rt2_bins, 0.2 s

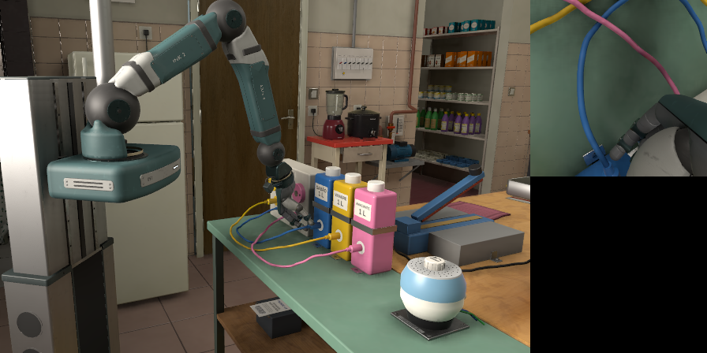R 454 324 69, 77 -7 -64, -47 61 -64, 13, tips 15 27 124, 15 66 126, 6 43 75. Base. Camera 605 -914 488, -21 95 -22, 98 22 1

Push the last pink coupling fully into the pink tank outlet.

0 128 128 127 128 128 128 238 128 129 128 128 126 128 128 128 128 128 128 128
